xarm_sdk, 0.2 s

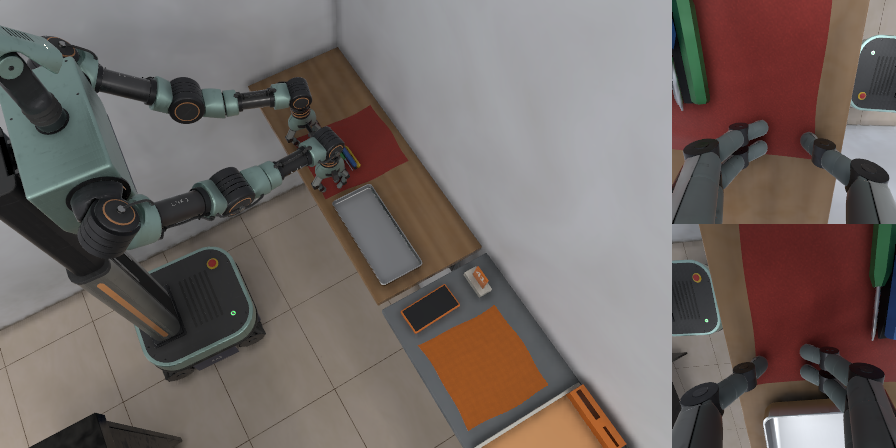R 619 -89 17, 0 0 -100, 100 1 0, 33, tips 0 -25 146, 12 24 146, -12 24 146. L 619 103 17, 0 0 -100, -100 -2 0, 33, tips 0 26 145, 12 -24 146, -12 -25 146. Base. Camera 304 -854 1493, 17 39 -91, 90 -44 -3
right.set_servo_cartesian([619.1, -89.3, 17.0, -179.9, -0.1, 90.4])
right.set_gripper_position(220)
right.move_thumb(0.0, -25.5, 145.5)
right.move_index(11.5, 24.3, 146.4)
right.move_middle(-11.5, 24.3, 146.4)
left.set_servo_cartesian([618.6, 102.5, 16.7, -179.8, 0.1, -89.1])
left.set_gripper_position(222)
left.move_thumb(0.0, 25.6, 145.0)
left.move_index(11.5, -24.2, 146.2)
left.move_middle(-11.5, -24.7, 146.1)
base.move(0.0, 0.0, 0.0)

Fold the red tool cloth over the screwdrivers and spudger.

right.set_servo_cartesian([618.7, -88.9, 13.6, -179.8, -0.1, 90.4])
right.set_gripper_position(160)
right.move_thumb(0.0, -21.1, 145.6)
right.move_index(11.5, 19.3, 146.4)
right.move_middle(-11.5, 20.4, 146.2)
left.set_servo_cartesian([617.9, 102.8, 13.4, -179.9, 0.0, -89.1])
left.set_gripper_position(173)
left.move_thumb(0.0, 21.9, 145.0)
left.move_index(11.5, -20.8, 146.3)
left.move_middle(-11.5, -21.1, 146.1)
base.move(-0.1, 0.1, 0.0)
